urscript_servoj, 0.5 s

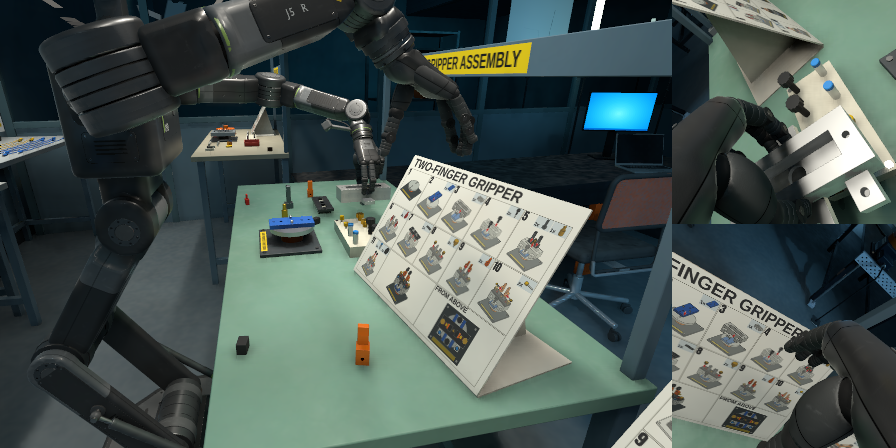R joints 99 71 -80 93 80 -74 23, 509 -419 330, 0 0 -100, 100 0 0, 96, tips 15 -12 123, 21 106 124, 4 106 125, -13 107 122, -28 104 102. L joints 89 25 -104 62 130 -56 -64, 559 84 130, 0 0 -100, -7 100 0, 48, tips 15 -15 125, 24 -77 125, 6 -78 125, -10 -43 56, -22 -42 51. Torso joints 374. Base. Camera 265 -972 429, 18 92 -35, 98 -20 0
servoj([1.7332, 1.2459, -1.3981, 1.6297, 1.3974, -1.2918, 0.3943]) # right
rq_move(0) # right
set_thumb([0.015, -0.012, 0.123]) # right
set_index([0.021, 0.106, 0.124]) # right
set_middle([0.004, 0.106, 0.125]) # right
set_ring([-0.013, 0.107, 0.122]) # right
set_little([-0.028, 0.104, 0.102]) # right
servoj([1.5473, 0.4418, -1.8113, 1.0752, 2.2630, -0.9763, -1.1253]) # left
rq_move(128) # left
set_thumb([0.015, -0.015, 0.125]) # left
set_index([0.024, -0.077, 0.125]) # left
set_middle([0.006, -0.078, 0.125]) # left
set_ring([-0.010, -0.043, 0.056]) # left
set_little([-0.022, -0.042, 0.051]) # left
set_torso([0.374])
set_base([0.000, 0.000, 0.0000])

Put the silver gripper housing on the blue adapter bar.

servoj([1.7316, 1.2442, -1.3985, 1.6263, 1.3971, -1.2890, 0.3929]) # right
servoj([1.5506, 0.4387, -1.8109, 1.0719, 2.2638, -0.9798, -1.1234]) # left
rq_move(167) # left
set_thumb([0.018, -0.049, 0.115]) # left
set_index([0.022, -0.059, 0.121]) # left
set_middle([0.006, -0.061, 0.120]) # left
set_ring([-0.011, -0.043, 0.056]) # left
set_base([-0.038, 0.024, 0.0001])
